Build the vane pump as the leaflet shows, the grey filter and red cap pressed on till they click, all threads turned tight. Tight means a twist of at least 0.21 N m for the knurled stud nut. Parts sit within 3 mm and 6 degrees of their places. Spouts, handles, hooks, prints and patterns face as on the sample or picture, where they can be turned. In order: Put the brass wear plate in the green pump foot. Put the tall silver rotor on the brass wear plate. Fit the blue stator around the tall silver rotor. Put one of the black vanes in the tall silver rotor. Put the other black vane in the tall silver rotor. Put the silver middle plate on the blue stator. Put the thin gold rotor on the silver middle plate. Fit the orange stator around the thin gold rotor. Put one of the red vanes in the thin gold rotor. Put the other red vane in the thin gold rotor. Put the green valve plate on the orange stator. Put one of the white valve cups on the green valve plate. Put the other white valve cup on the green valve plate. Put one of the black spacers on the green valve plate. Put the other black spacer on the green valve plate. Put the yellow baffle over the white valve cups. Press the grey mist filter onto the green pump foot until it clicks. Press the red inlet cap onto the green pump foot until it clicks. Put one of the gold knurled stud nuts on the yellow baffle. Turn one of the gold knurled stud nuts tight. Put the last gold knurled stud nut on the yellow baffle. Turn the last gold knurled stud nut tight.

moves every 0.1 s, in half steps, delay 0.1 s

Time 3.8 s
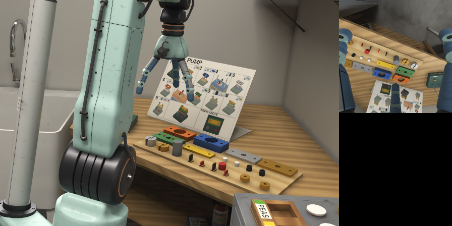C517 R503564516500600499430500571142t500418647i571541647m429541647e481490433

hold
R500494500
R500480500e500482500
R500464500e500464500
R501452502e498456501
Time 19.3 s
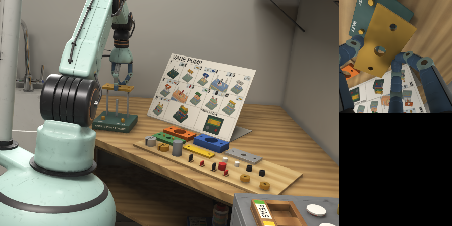C517 R456595642500600501516499599035t500438646i505505646m495505646e453507558

hold
hold
R500514500
R500534500
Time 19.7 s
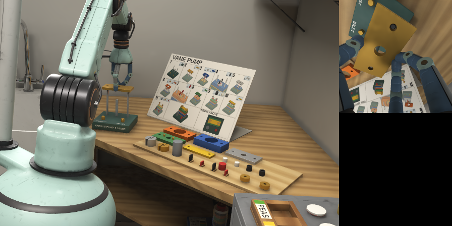C517 R456596642500600501516499599035t500438646i505505646m495505646e453507558

R502550499
R501556497
R499560498
R500558500
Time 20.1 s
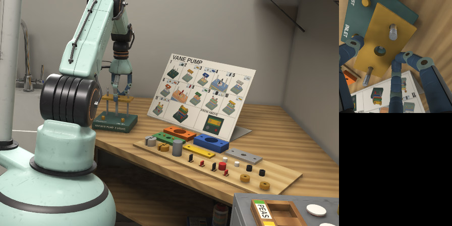C517 R456607642500600501516499599035t500438646i505505646m495505646e453510560

R500558500
R499554498
R499542498
R499528498
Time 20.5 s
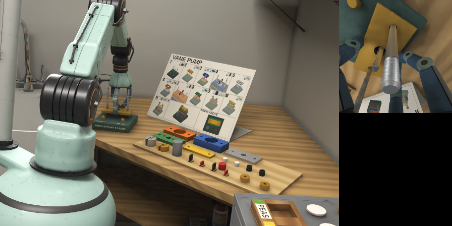C517 R456620642500600501516499599035t500438646i505505646m495505646e454515564

R500512500
hold
R501496497
hold
R499498498t500529498i475484479m525484479
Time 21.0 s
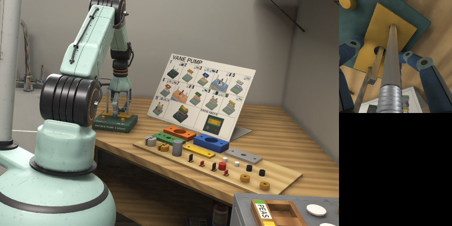C517 R456623642500600501516499599035t500438646i505505646m495505646e454517565

R500500500t500510500i491494494m509494494
R501498502t500499500i501500500m499500500
R500496500t500497500i502501500m498501500
R500494500t500496500i504502499m496502499
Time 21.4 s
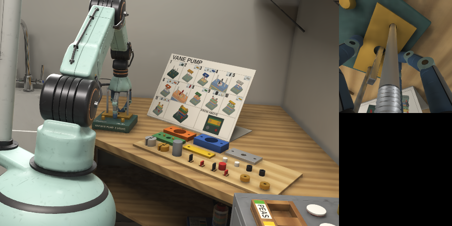C517 R456623642500600501516499599039t500435646i507506647m494506647e454518566

R500490500t500487500i524512500m476512500
R500486500t500483500i547525499m453525499
R500482500t500489501i551528500m449528500
R500484500t500494500i536520499m464520499
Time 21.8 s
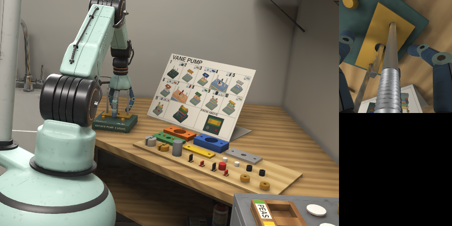C517 R456621642500600500516500599094t500420646i536522648m464522648e454517565

R500490500t500499500
hold
hold
Rt500501500
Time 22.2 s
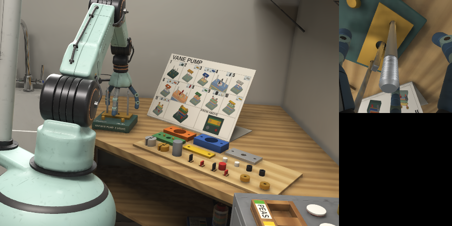C517 R456619642500600500516500599134t500418646i562536647m438536647e454516564

Rt500504500
Rt500507500
Rt500509500
hold
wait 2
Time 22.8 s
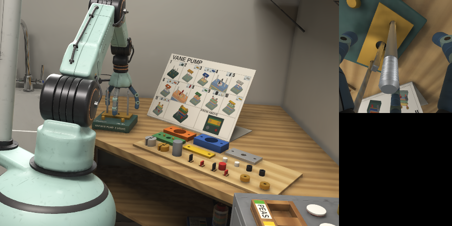C517 R456619642500600500516500599128t500427646i562536647m438536647e454516564

hold
hold
R500478500t500511500i490494500m510494500
R504456495500502500500
R513440477502506499500t500510500i490494500m510494500
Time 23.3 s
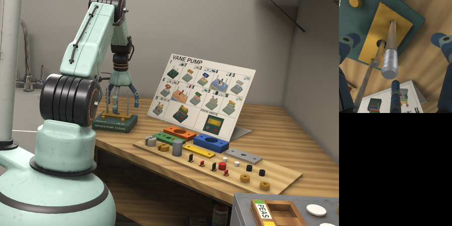C517 R456614642500600501516499599111t500436647i555532647m445532647e454514563

R526434453500512500500t500505500i490494500m510494500
R540444424500518500500t500504500i490494500m510494500
R553466404498522501500t500504500i490494500m510494500
R557486396498524501500t500507500i490494500m510494500
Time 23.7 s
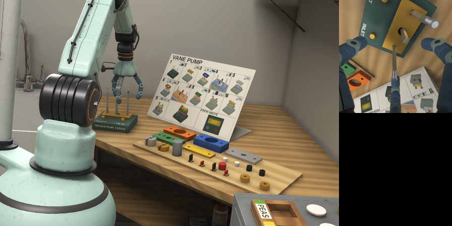C517 R465603627500600501528499596090t500442647i544526647m456526647e457499550

R559500395498524501500t500508500i490494500m510494500
R559510395497524499500t500509500i490494500m510494500
R557518396497524499500t500509500i490494500m510494500
R556526397499524498500t500512500i496497500m505497500
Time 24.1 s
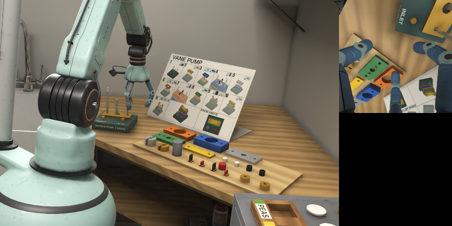C517 R478605604500600501546499589065t500453647i533519647m467519647e462489536

R554534401499524498500t500512500i496498500m504498500
R551542408498522501500t500505500
R545548416498518501500t500506498i488493496m512493496
R531544445499512498500t500504500i499499500m501499500
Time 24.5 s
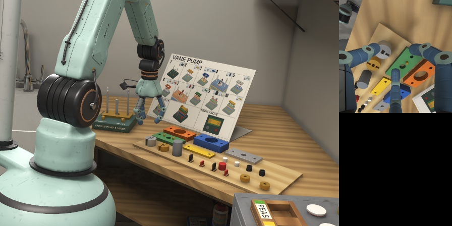C517 R488612586499600501558500581053t500463647i529517647m471517647e465487530

R516538470499506498500t500511498i489493496m511493496
R507522488t500502501i505503502m495503502
hold
R500500500
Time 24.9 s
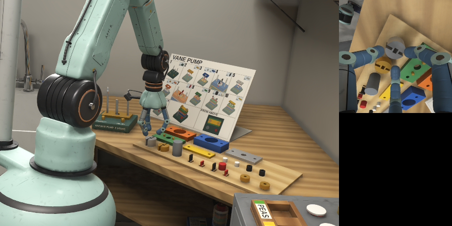C517 R492619580500600501562500579044t500469646i526515646m475515646e469488530

hold
R498502501t500499500
R498512501
R500524500
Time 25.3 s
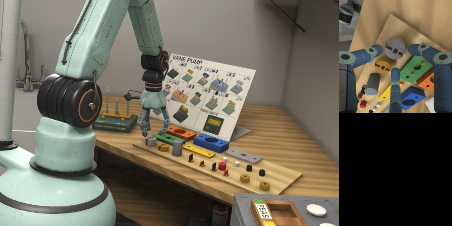C517 R491619580500600500562500579049t500467647i529516647m472516647e469488530

R500528500
R500526500
R500524500
R500520500
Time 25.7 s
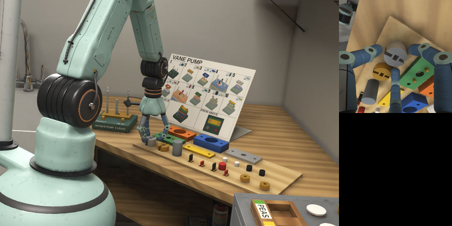C517 R491625580500600500562500579049t500467646i529516647m472516647e470491534

R500512500
hold
R500500500
hold
Rt500505500i495497500m505497500
hold
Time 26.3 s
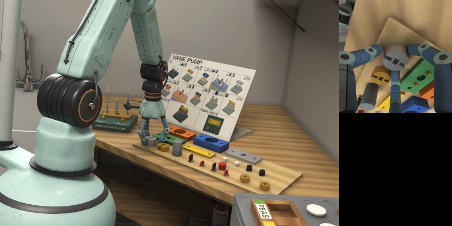C517 R491627580500600500562500579049t500467646i529516647m472516647e471492535

Rt500505500i495497500m505497500
Rt500505500i495497500m505497500
Rt500505500i495497500m505497500
Rt500501500i498499499m502499499
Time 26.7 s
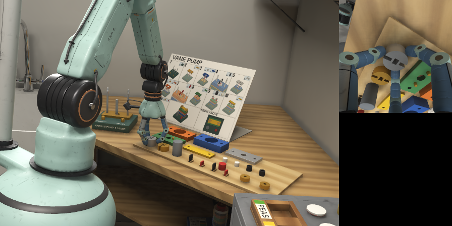C517 R491627580500600500562500579037t500473647i523513648m477513648e471492535

Rt500508497i488494495m512493495
Rt500516493i479488488m522488488
R500496500t500522489i472484483m528484483
R500478500t500521490i473485484
R499454503
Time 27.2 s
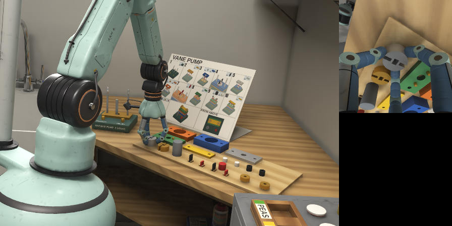C517 R491627580500600500562500579034t500475646i522512646m478512646e471492535

R491426516500496500500
R480406531500492500500
R466406550498488501500
R456418566498484501500
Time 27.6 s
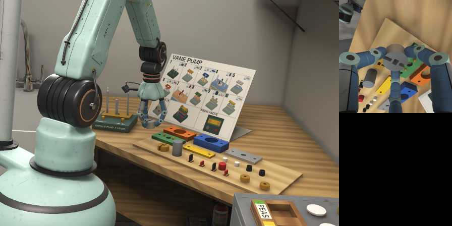C517 R488610584500600500558499581033t500475646i522512646m479512646e466486528

R447430582500480500500
R442440590500476500500
R439452595498476501500
R437462596500476500500
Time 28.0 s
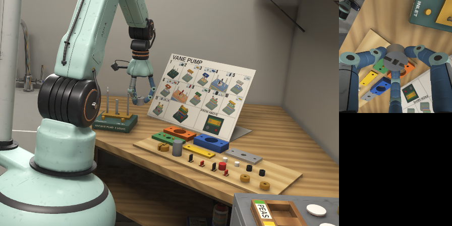C517 R476595602500600499545500589033t500475646i522512646m479512646e461485529

R437472596500474500500
R436478599501474502500
R439490595501476502500
R445500586501478502500
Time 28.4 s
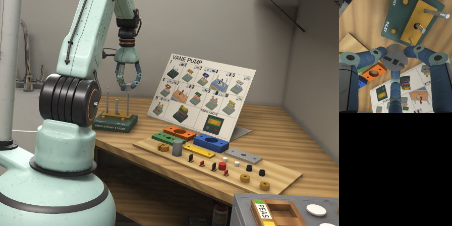C517 R462589623500600499527501596033t500475646i522512646m479512646e456492542

R458512562500484500500
R474518537500492500500
R491512516503496501500
hold
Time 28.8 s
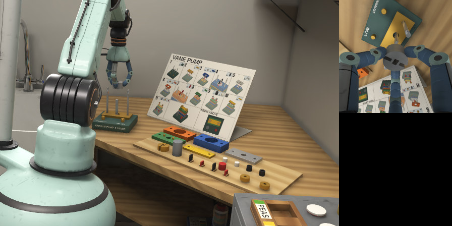C517 R454592635500600498517502599033t500475646i522512646m479512646e452502553

hold
R500500500
R498502501
R500516500
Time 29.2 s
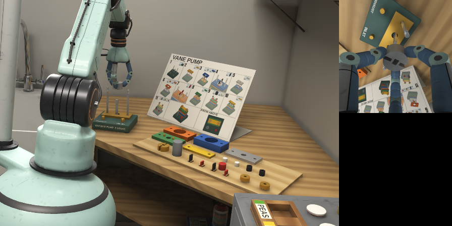C517 R454593635500600499517501599033t500475646i522512646m479512646e452502553

R501532497
R501544497500502500500
R502546499502502499500
R502536499
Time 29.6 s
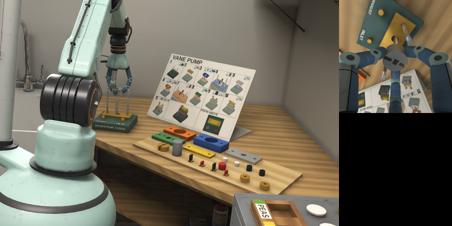C517 R454600635500600499517500598033t500475646i522512646m479512646e453503555

R499522498
R500510500
hold
Ri473486485
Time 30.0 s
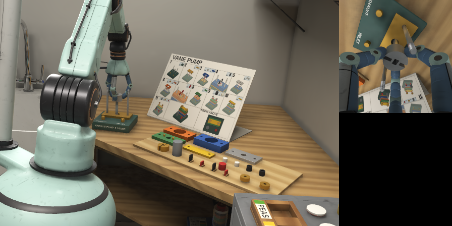C517 R454605635501600500517500598033t500475646i522512646m479512646e453505556

hold
R500502500
R500516500
R500534500
R500550500
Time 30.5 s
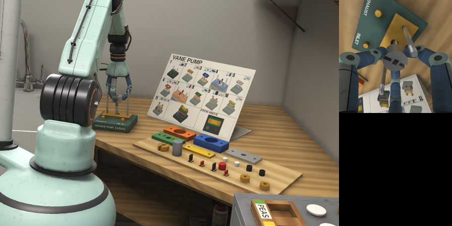C517 R454607635501600500517500598033t500475646i522513646m478512646e453505557

R499556498
R501544497
R502528499
R502512499
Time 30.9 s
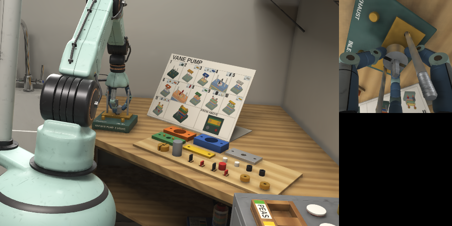C517 R454618635501600500517500598033t500475646i522513646m478512646e453510560

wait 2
R500500500t500515494i479489490m521488489
Rt500505498i493496497m507496497
Rt500499500i501500500m499500500
Rt500497500i503502500m497502500
Rt500495500i504502500m496502500
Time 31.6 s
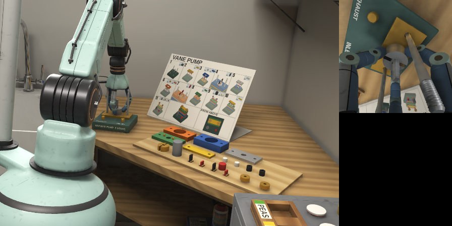C517 R454619635501600500517500598036t500474646i523513646m477513647e453510561

Rt500493500i505503500m494504500
Rt500495500m496503500
Rt500498500
R500498500m499500500
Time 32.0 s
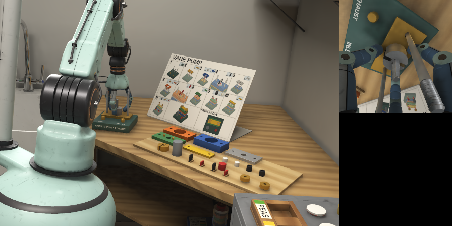C517 R454619635501600500517500598048t500467646i528516647m472516647e453510561

R500484500
R500468500
R500450500
R500442500
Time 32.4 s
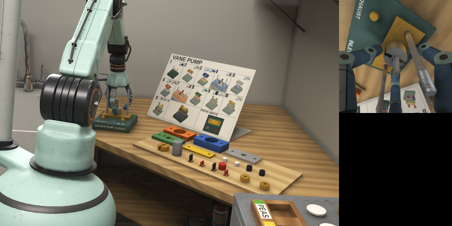C517 R454615635501600500517500598050t500467646i529516647m471516647e453509559

R500448500
R500464500
R500482500
hold
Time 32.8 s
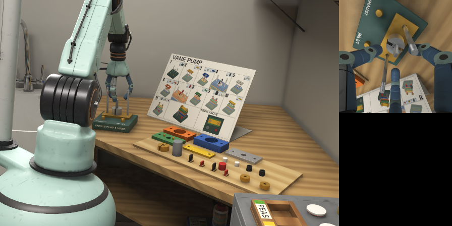C517 R454604635501600500517500598050t500467646i529516647m471516647e453504556

hold
hold
Rt500481502i494497502m506497502
hold
Rt500480501
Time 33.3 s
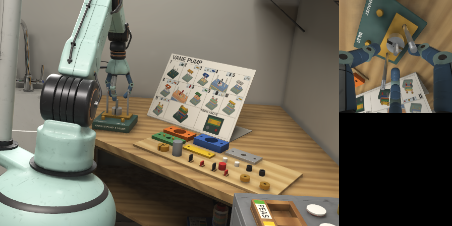C517 R454604635501600500517500598053t500458648i527515648m473515648e453504556

Rt500481498i494497501m506497501
Rt500484499i494497501m506497501
Rt500488499i494496501m506496501
Rt500493499i493495499m508495499
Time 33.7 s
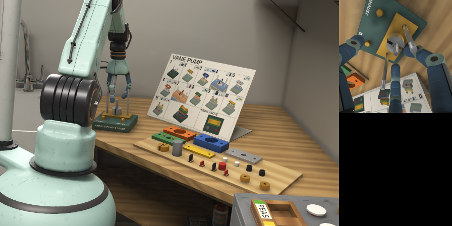C517 R454604635501600500517500598058t500433647i519511650m481511650e453505556

Rt500493500i491495498m509495498
Ri491495498m510495497
Ri492496498m507496498
Rt500499500
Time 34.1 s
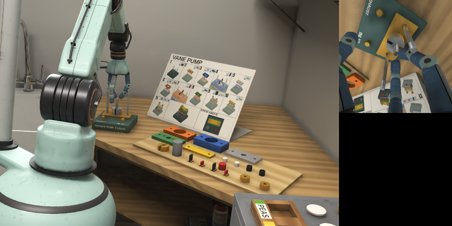C517 R454604635501600500517500598049t500427647i511506648m490506648e453505556

hold
R500496500
R500476500
R502456499
